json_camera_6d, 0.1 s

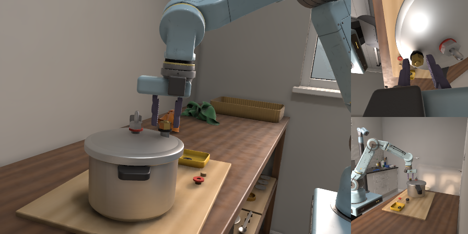R -4 9 645, -9 97 21, -100 -9 -1, 32. Camera 335, 8 -97 -21
{"arm": {"position": [-0.004, 0.009, 0.645], "rotation": [-0.012, 0.206, -0.978, -0.996, -0.094, -0.007], "gripper": 0.032}}

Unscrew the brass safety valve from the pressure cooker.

{"arm": {"position": [-0.006, 0.010, 0.639], "rotation": [-0.448, 0.150, -0.881, -0.889, -0.178, 0.422], "gripper": 0.032}}
